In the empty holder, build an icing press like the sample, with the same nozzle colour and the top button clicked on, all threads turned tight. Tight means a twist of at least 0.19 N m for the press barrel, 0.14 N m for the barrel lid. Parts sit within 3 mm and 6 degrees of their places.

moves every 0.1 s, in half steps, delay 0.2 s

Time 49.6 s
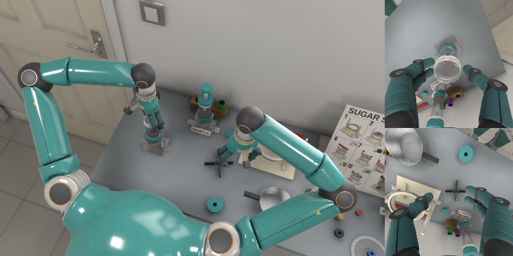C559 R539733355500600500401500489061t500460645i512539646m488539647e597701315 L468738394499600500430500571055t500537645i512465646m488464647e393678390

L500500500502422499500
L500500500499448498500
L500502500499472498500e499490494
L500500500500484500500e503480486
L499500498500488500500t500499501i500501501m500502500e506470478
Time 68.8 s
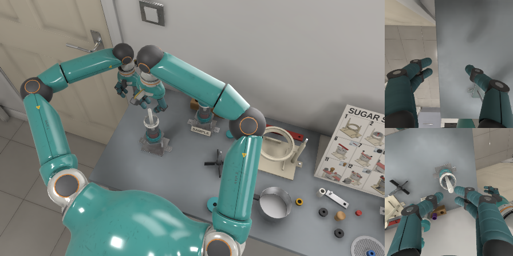C559 R472712392492599508421489560031t500475646i512523647m488523646e539673350 L445762438501600500593499464064t500541645i512460646m488460647e382704398

R603486475495578498500 L502486499500498500500
R609496486495582498500 L504456498500494500500
R611504500495584498500 L509426501500488500500
R610510513494582501500e557500465 L518408501500484500500
R609516525494582501500e546504471 L538402497500482500500
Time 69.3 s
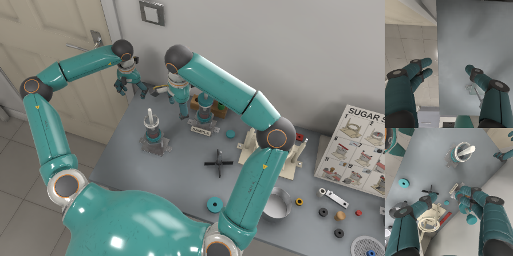C559 R499708388499600507481493598045t500468646i512530647m488530646e557669339 L446754438501600500595499469064t500541645i512460646m488460647e383701398

R605522536494582501500e536510482 L564404488500478500500
R600530544496582500500 L583420471498476501500
R595532548496580502500 L594442451498476501500
R585534546497574503500 L597462432500474500500
R574534540499566503500 L593476418502472499500e556466493
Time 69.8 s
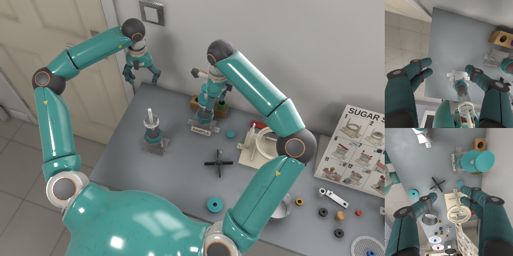C559 R526715397501600502554498584045t500468646i512530647m488530646e567673335 L464731432501600500599499489064t500541645i512460646m488460647e399691399

R559534531498556501500 L585484409500472500500
R546532521498546501500 L580488402500470500500
R530526515500530500500e506506499 L574492398500468500500
L570494394499468498500
R500500500500502500500 L566496391499466498500
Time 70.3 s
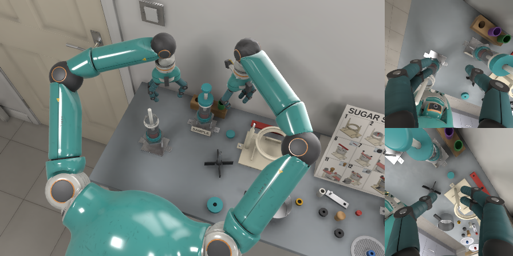C559 R541723404500600500586500551045t500468646i512530647m488530646e570677336 L485727410500600501599500513064t500541645i512460646m488460647e411685397

L564498390499466498500e558466473
L562502391500464500500
L561506389500462500500
L558512388499462498500
L554520388499460498500e570488470
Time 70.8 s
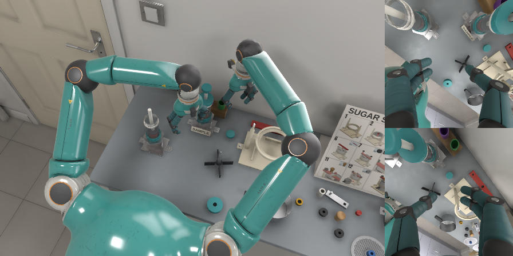C559 R541724405500600500587500549045t500468646i512530647m488530646e570677336 L502726381500600501590500543064t500541645i512460646m488460647e426676391

L553530390499460498500e574502475
L552542393499458498500e578514475
L548556399499456498500e575514468
L543572407499456498500e573520468
L536586426499456498500e569532477
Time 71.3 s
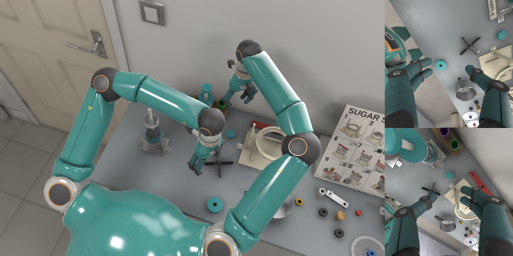C559 R542724405500600500587500549045t500468646i512530647m488530646e570677336 L517736348500600501565499576064t500541645i512460646m488460647e450675380

L526598443497456499500e558536484
L518598462499458498500
L510592478499462498500
R500500500 L506578489499468498500
L503564497500474500500
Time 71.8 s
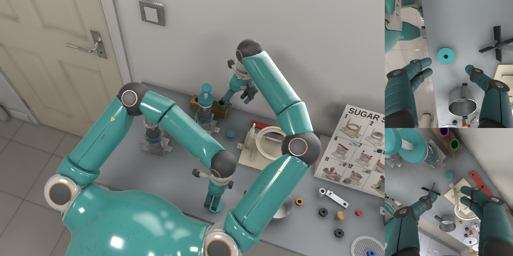C559 R541724405500600500587500549045t500468646i512530647m488530646e570677336 L524758334500600501535499594064t500541645i512460646m488460647e463681376

L502542499500484500500
L500520500
hold
hold
hold
